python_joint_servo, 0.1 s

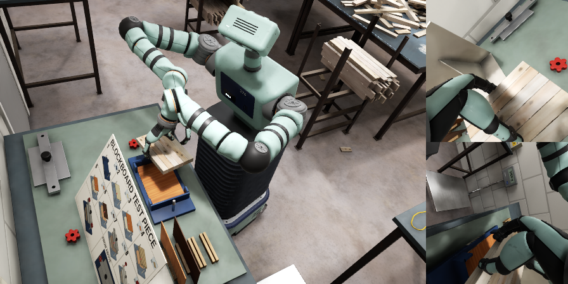R joints 111 60 -80 131 88 -53 21, 423 2 961, 40 2 -92, -4 100 0, 43, tips 15 13 104, 18 67 105, 7 70 105. L joints 106 43 -66 100 117 -113 111, 512 17 982, -28 3 -96, -96 8 28, 81, tips 13 10 103, 18 -88 104, 4 -89 105. Torso joints 161. Base. Camera 945 599 1830, -52 -43 -74, -74 66 14
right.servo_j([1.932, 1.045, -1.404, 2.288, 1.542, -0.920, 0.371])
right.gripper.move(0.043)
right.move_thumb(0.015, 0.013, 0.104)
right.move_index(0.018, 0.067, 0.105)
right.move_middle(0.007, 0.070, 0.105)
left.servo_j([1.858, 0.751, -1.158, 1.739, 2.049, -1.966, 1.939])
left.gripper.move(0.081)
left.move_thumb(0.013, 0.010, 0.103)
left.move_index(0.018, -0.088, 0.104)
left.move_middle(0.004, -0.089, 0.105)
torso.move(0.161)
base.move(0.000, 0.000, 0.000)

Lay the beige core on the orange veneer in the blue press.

right.servo_j([1.933, 1.031, -1.407, 2.269, 1.530, -0.927, 0.390])
right.gripper.move(0.044)
right.move_thumb(0.013, 0.011, 0.104)
right.move_middle(0.004, 0.068, 0.105)
left.servo_j([1.847, 0.755, -1.155, 1.742, 2.053, -1.963, 1.924])
left.gripper.move(0.071)
left.move_thumb(0.013, 0.011, 0.104)
left.move_index(0.017, -0.079, 0.108)
left.move_middle(0.004, -0.082, 0.106)
